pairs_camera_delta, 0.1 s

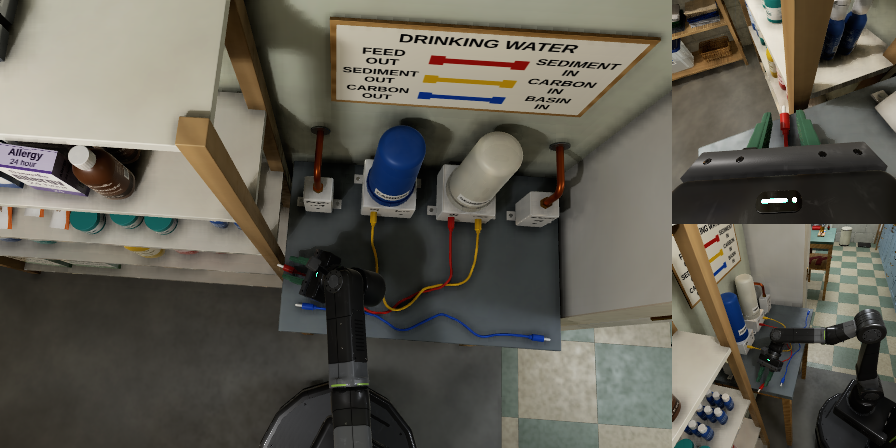R -105 107 1265, -73 -12 67, 36 -91 22, 34. Base. Camera 1295, 0 -23 -97

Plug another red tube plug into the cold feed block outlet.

position x=-4 y=+3 z=+18 rotation rx=+0.3 ry=+0.0 rz=+0.0 | base forward=+0 left=+0 turn_left=+0.0
